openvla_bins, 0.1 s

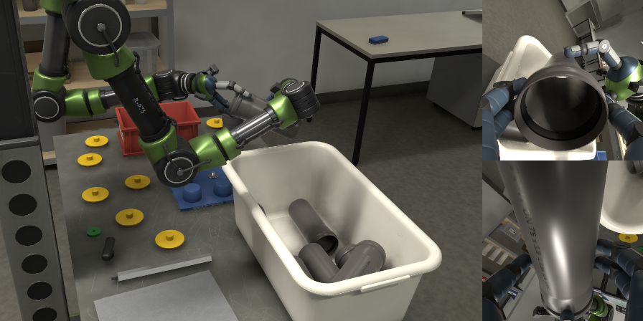R 70 -141 1551, -45 29 84, -33 83 -46, 75, tips 0 -46 145, 12 46 147, -12 46 147. L 3 -165 1558, 92 40 6, 23 -40 -89, 75, tips 0 46 145, 12 -47 147, -12 -47 147. Base. Camera 1038, 4 -86 -50

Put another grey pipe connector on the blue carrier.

135 125 116 127 128 128 207 128 124 128 128 132 128 128 132 128 125 123 137 127 123 132 123 128 128 128 128 128 128 128 128 128 128 128 128
